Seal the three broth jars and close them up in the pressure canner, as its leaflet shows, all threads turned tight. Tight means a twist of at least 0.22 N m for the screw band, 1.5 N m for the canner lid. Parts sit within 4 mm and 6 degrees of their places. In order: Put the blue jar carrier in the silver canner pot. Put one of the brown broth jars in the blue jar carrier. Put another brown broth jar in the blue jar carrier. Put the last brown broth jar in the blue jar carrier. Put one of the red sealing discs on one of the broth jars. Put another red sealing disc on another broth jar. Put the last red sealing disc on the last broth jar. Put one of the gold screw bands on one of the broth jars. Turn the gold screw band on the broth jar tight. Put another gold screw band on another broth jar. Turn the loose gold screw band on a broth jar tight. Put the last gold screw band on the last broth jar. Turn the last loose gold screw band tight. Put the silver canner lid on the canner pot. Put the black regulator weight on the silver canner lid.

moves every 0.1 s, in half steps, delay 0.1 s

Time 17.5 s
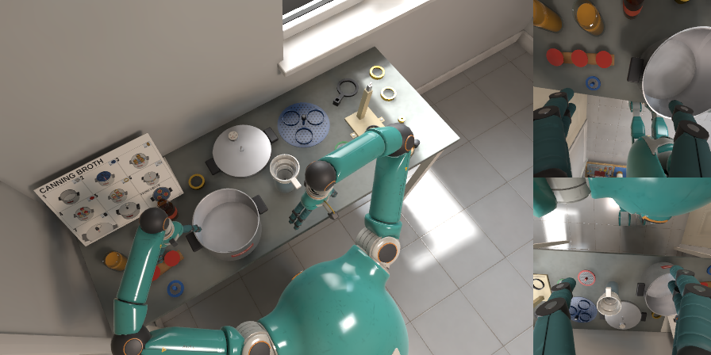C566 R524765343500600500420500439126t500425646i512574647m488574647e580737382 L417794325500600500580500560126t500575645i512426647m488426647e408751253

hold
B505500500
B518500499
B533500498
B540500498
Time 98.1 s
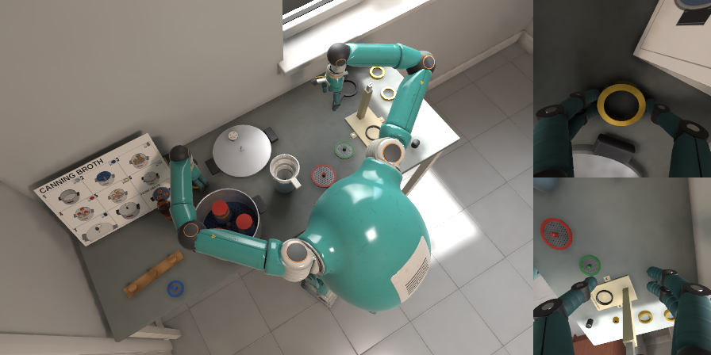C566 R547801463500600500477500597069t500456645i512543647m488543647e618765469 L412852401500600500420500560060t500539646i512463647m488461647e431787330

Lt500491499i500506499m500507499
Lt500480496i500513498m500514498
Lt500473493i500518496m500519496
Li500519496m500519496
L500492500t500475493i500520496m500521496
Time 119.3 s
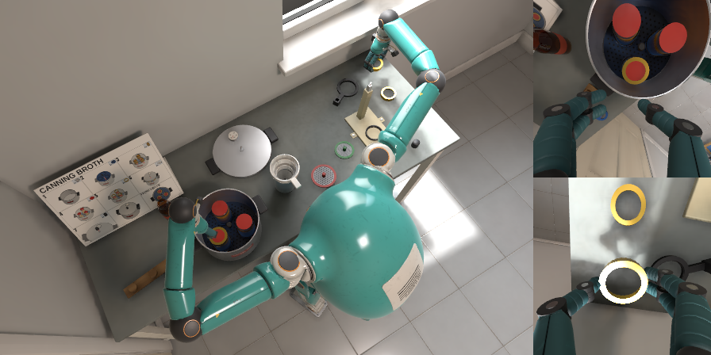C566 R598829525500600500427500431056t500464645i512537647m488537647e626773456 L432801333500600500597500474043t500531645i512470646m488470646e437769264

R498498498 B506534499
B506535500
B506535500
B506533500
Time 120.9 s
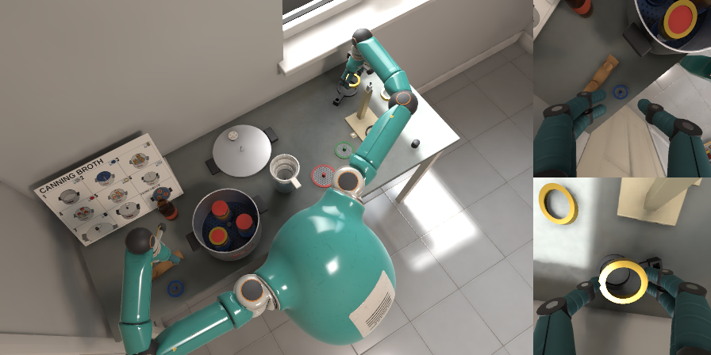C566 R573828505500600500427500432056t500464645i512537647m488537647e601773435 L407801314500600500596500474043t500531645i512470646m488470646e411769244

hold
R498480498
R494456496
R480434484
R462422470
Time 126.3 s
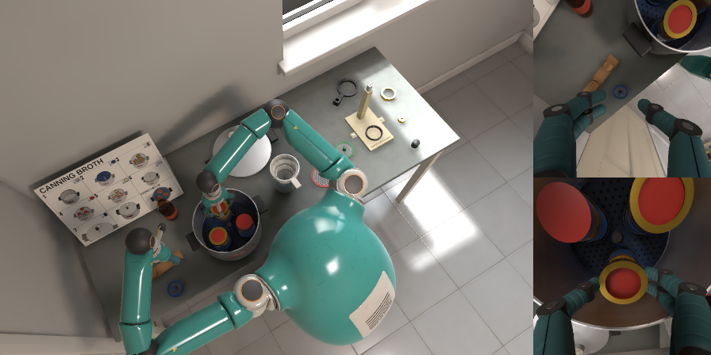C566 R443826366499600500404499473056t500464645i512537646m488537646e496756418 L407801314500600500596500474043t500531645i512470646m488470646e410769244

R500510502500550498500
R500510502502518498500
hold
hold
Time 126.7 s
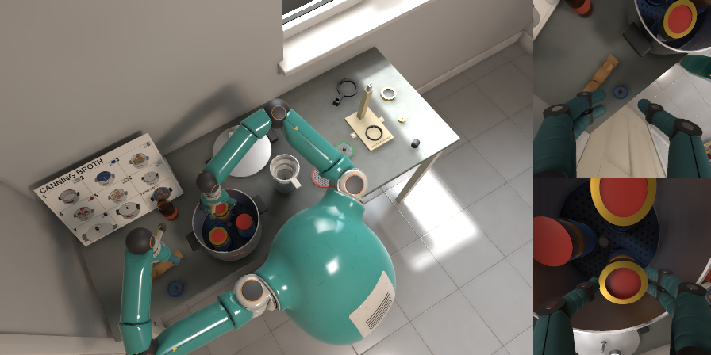C566 R443826366500600500400500495056t500464645i512537646m488537646e496754417 L407801314500600500596500474043t500531645i512470646m488470646e410769244

R500504502t500518496i500484497m500484497
R500500500t500506499i500494499m500494499
Rt500499500i500501500m500501500
R502498500t500498500i500502500m500502500
R502488500t500497500i500503500m500503500
R500474500t500497500i500504500m500504500
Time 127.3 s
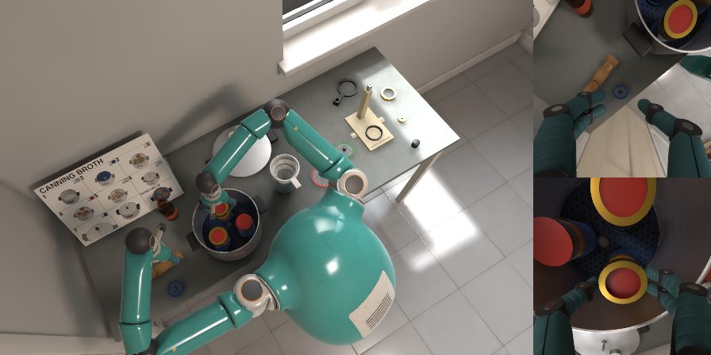C566 R444825366500600500400500495061t500461645i512539646m488539646e496754416 L407801314500600500596500474043t500531645i512470646m488470646e410769244

R498464500t500497500
R500466500i500502500m500502500
R500478500t500498500
hold
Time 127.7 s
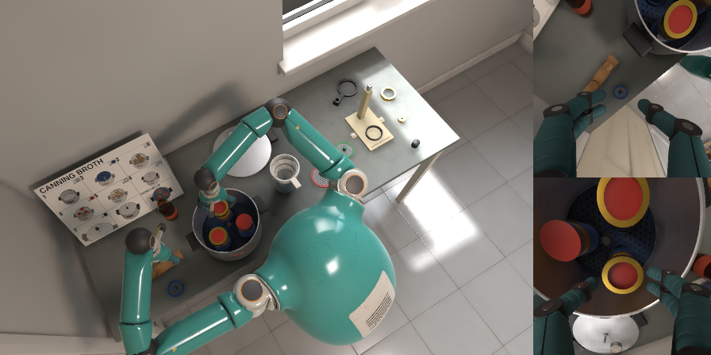C566 R444818366500600500400500495067t500458645i512542646m488542646e498751416 L407801314500600500596500474043t500531645i512470646m488470646e410769244

hold
hold
R498502502500452500500t500509500i500492500m500491500e498510506
R498502502500404500500t500512500i500488500m500488500
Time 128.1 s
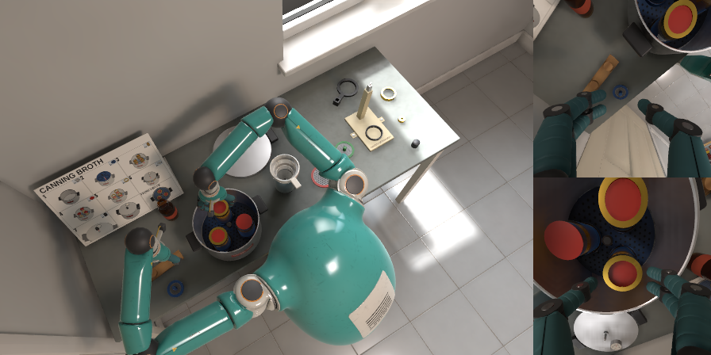C566 R443818366500600500402500481066t500458645i512541646m488541646e497752416 L407801314500600500596500474043t500531645i512470646m488470646e410769244

R498500500500386500500m500488500e492530514
R500500500500384500500i500495500m500496500
R500500500500384500500i500498500m500498500e494524510
R500500500500384500500t500506499i500495499m500495499
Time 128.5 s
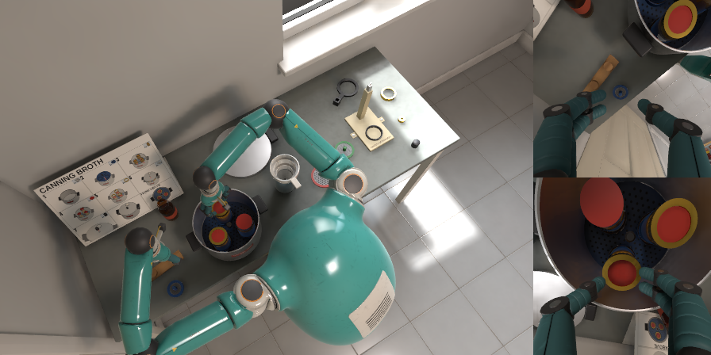C566 R443818366500600500451500413045t500469645i512531647m488531647e496758419 L407801314500600500596500474043t500531645i512470646m488470646e410769244

R500500500500384500500t500513497i500489498m500489498
R500502500500384500500t500502500i500498500m500498500e494522506
R500506498500384500500t500496502i500502501m500502501
R500508498500392502500t500492502i500505501
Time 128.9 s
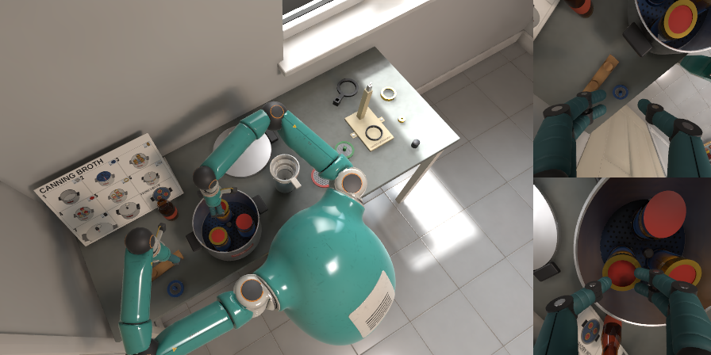C566 R443818366500600500524500403032t500476644i512525646m488525646e494763420 L407801314500600500596500474043t500531645i512470646m488470646e410769244

R500506500500432500500
R500502502500476500500
R500500500500496500500
hold
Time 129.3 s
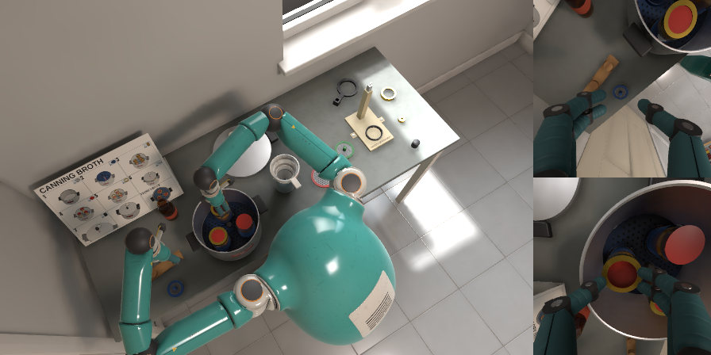C566 R443819366500600500562500421043t500469645i512529646m488529647e493767421 L407801314500600500596500474043t500531645i512470646m488470646e410769244

hold
R500512500496500498500
R502524500494504496500
R502526500496516496500e502508506
R502522500498534498500e502498502
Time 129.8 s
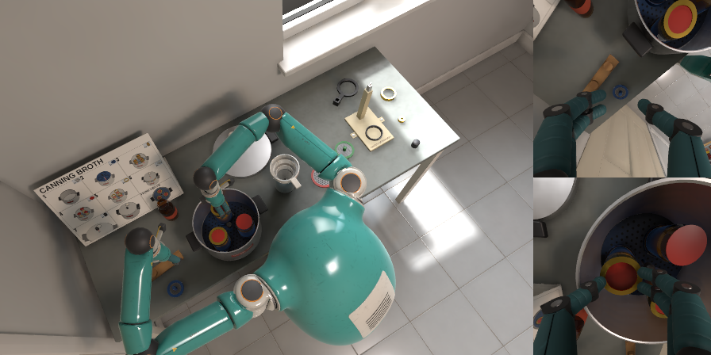C566 R443822366501600498561497421043t500469645i512529646m488529647e493769422 L407801314500600500596500474043t500531645i512470646m488470646e410769244

R500524500500566498500e504494502
R500524500500594498500t500501501i500501501m500502501
R500524500500606498500t500500501m500501501
R502524500500608498500t500503500i500498500m500498500e504488498
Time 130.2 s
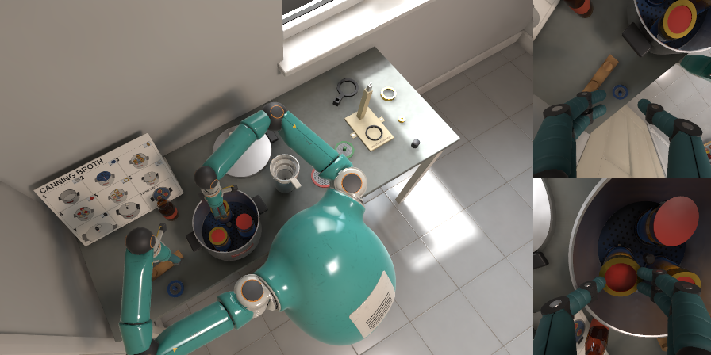C566 R443822366500600496520497402043t500469645i512529646m488528646e495766422 L407801314500600500596500474043t500531645i512470646m488470646e411769244

R500524500500608496500t500506499i500496500m500496500e504484496
R500524500498608496500e504484496
R500524500500610498500e504482494
R502524500500610498500m500496500e502482490
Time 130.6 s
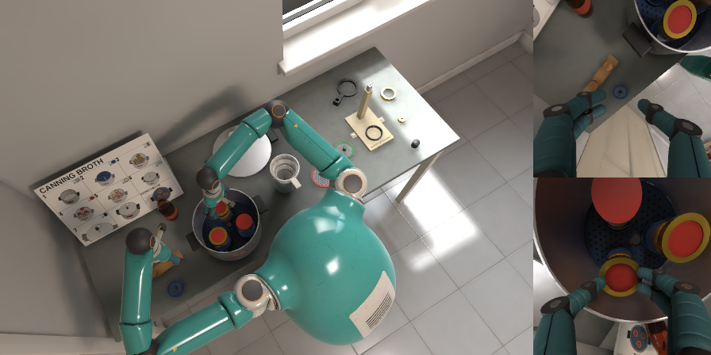C566 R443822366497600497435496424042t500469645i512528646m488528646e496759421 L407801314500600500596500474043t500531645i512470646m488470646e411768244

R502524500498608498500e502482490
R502524500498608498500e502480488
R500524500500608498500e498482484
R500524500500608496500e496484482
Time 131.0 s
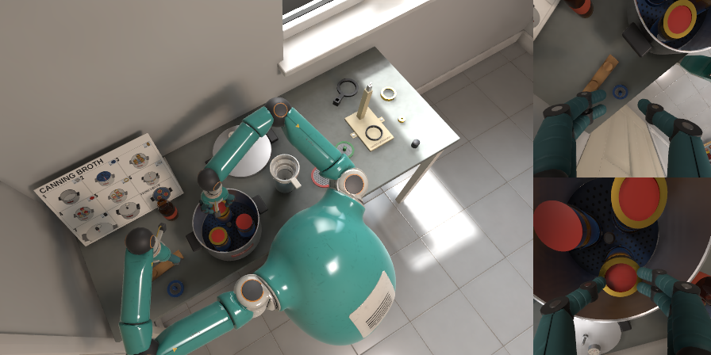C566 R443822366496600500400496494042t500469644i512529646m488528646e498753418 L407801314500600500596500474043t500531645i512470646m488470646e411768244

R500524500498610498500e498482482
R500524500498610498500e498482480
R500524500498608498500e496480476
R500524500500608498500e496480474
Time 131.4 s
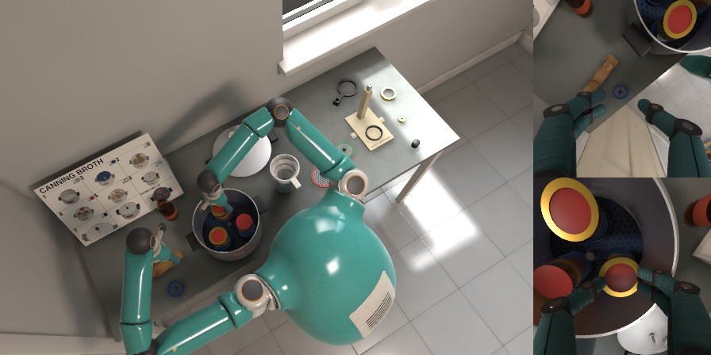C566 R443823366497600502427496568042t500469645i512528646m488528646e498747413 L407801314500600500596500474043t500531645i512470646m488470646e411769244

R500524500500608498500e494488478
R500524500498610498500e492502490
R500524502498610498500
R500522502498602498500t500504500
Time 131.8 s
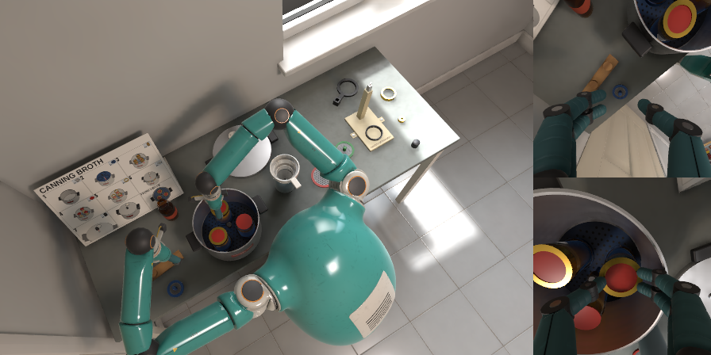C566 R443823366499600504499496600042t500470645i512528646m488528646e498744409 L407801314500600500596500474043t500531645i512470646m488470646e411769244

R500512502498564498500
R500500502498516498500i500497500
R500494502500458500500m500497500
R498488500500412500500t500502500i500499500m500499500e500514518
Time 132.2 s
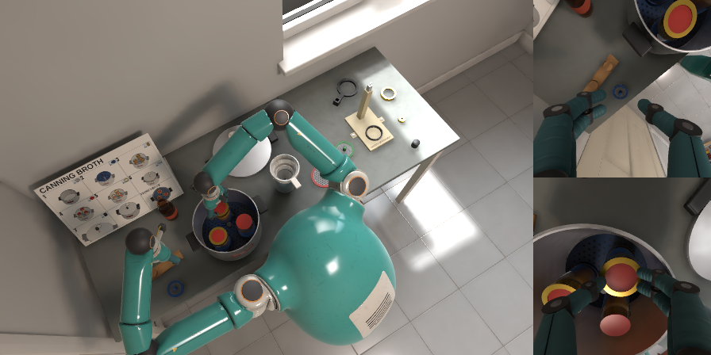C566 R443822366501600503530497595038t500471645i512526646m488526646e498744409 L407801314500600500596500474043t500531645i512470646m488470646e410769244

R500490500500392500500t500498501i500503501m500504501e498520522
R500496498500388500500e498524524
R500500498500388500500
R500500500500388500500t500499500i500502500m500502500
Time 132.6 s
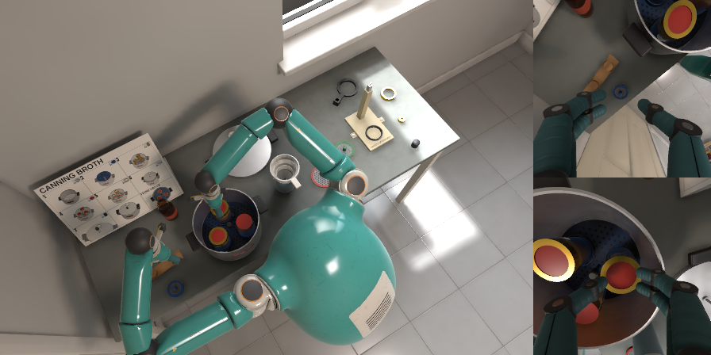C566 R443821366498600503452496588041t500470646i512528647m488528647e498749414 L407801314500600500596500474043t500531645i512470646m488470646e411769244

R500500500500388500500e498528522
R500502498500388500500
R500500498500388500500e496528518
R502500500500388500500
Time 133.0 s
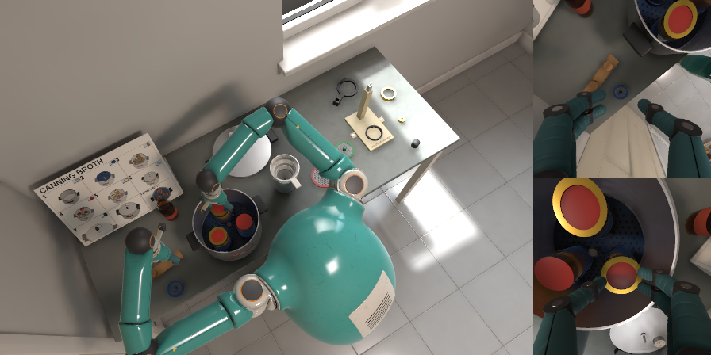C566 R443821366497600502406496533043t500470646i512529647m488529647e497754417 L407801314500600500596500474043t500531645i512470646m488470646e410769244

R502500500500388500500e496526514
R500502500500388500500
R500500500500388500500
R500502500500388500500e494526508
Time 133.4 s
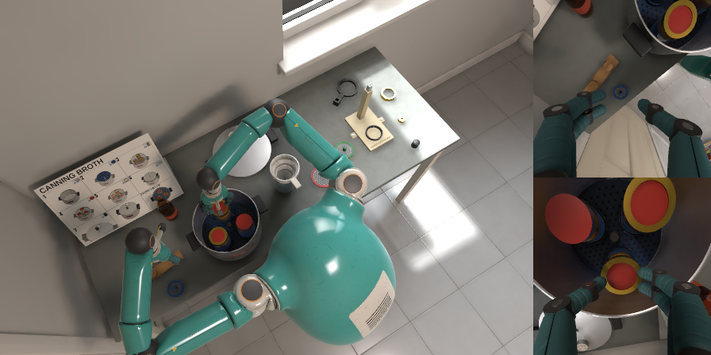C566 R443821366497600498418497443043t500470646i512530647m488530647e496762421 L407801314500600500596500474043t500531645i512470646m488470646e410769244

R500504500500388500500
R500506500500396500500
R500512500500434500500
R500516500500478500500
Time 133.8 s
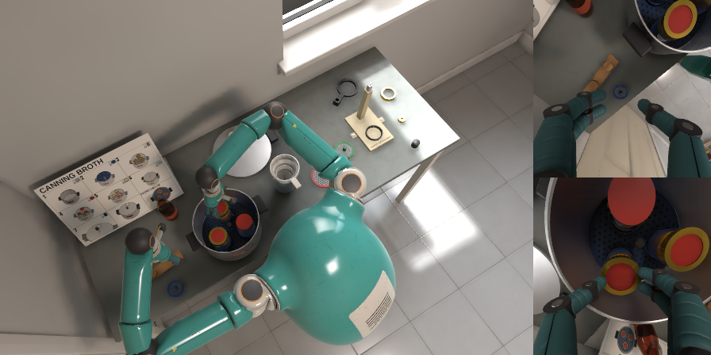C566 R443822366500600497481497402043t500470646i512530647m488530647e494768423 L407801314500600500596500474043t500531645i512470646m488470646e410769244

R502518498500512500500e498500498
R500526498500536500500e502498502
R500526498498568500500t500499501e502494500
R500526498496598498500e504492500
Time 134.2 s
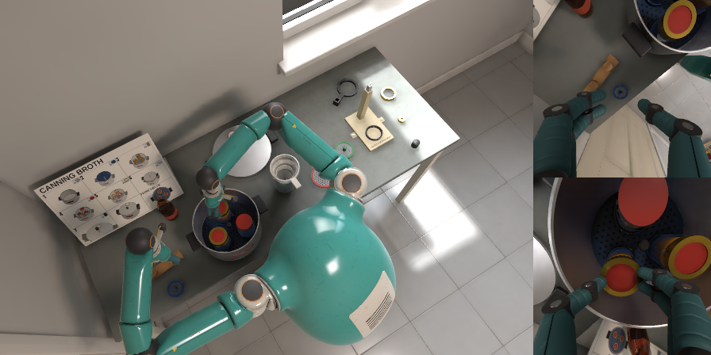C566 R443822366498600498468498405043t500470645i512530646m488530647e495765422 L407801314500600500596500474043t500531645i512470646m488470646e411768244

R500526498496614498500e506488500
R500526500496616500500e504488498
R500526500496616500500t500499502e504486496
R500526500496618500500e504486496
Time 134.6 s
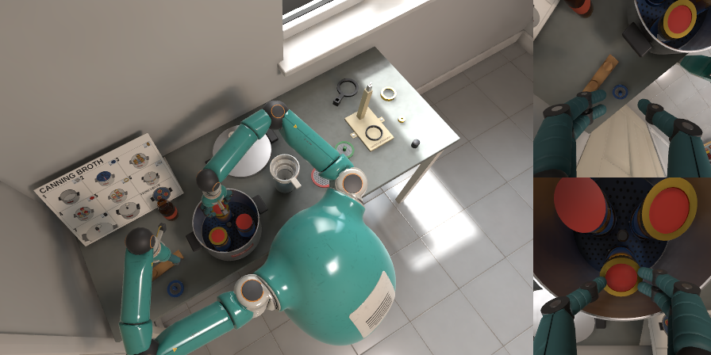C566 R443823366497600500409498459043t500470644i512530646m488530647e496760420 L407801314500600500596500474043t500531645i512470646m488470646e411769244

R500526500496616502500e504484494
R500526500498616502500t500498502e504482492
R500526502500618502500i500499500m500499500e502482488
R500526502500618502500e500480484
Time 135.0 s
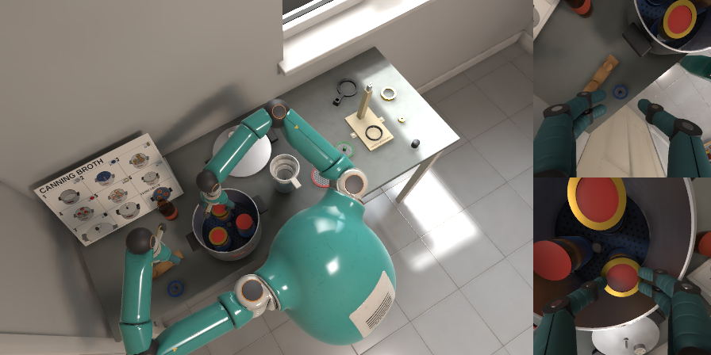C566 R443823366498600501409498542042t500471645i512530647m488530647e496754417 L407801314500600500596500474043t500531645i512470646m488470646e411769244

R500526502500616502500t500497503e500480484
R500526504502608500500t500496503e500480482
R500526504502570500500m500498500
Rt500495502
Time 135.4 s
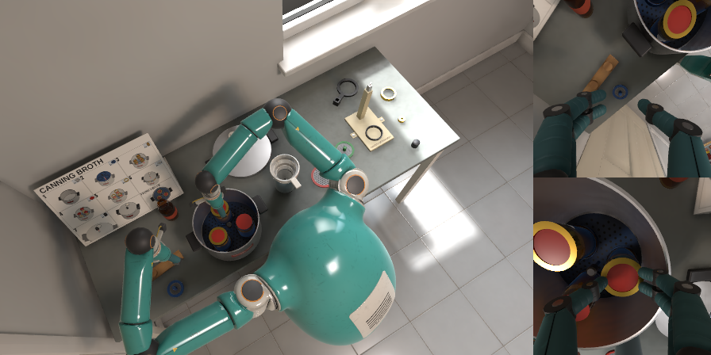C566 R443823366499600501466498594042t500471646i512530647m488531647e497750414 L407801314500600500596500474043t500531645i512470646m488470646e411769244

hold
Rt500494502
R502528502506504500500m500498500
R502534502504514498500
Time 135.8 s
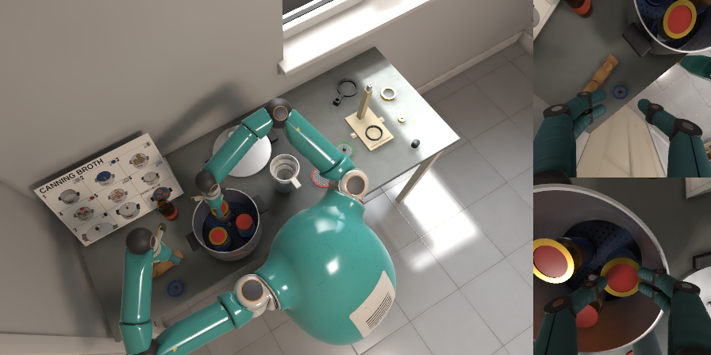C566 R443823366499600501470498595043t500469646i512529646m488530646e497749414 L407801314500600500596500474043t500531645i512470646m488470646e410769244

R502536500500526498500t500497501i500501501
R502538502500538498500i500501501m500498501
R502538502500546498500t500496500
R502538502500550496500i500502501
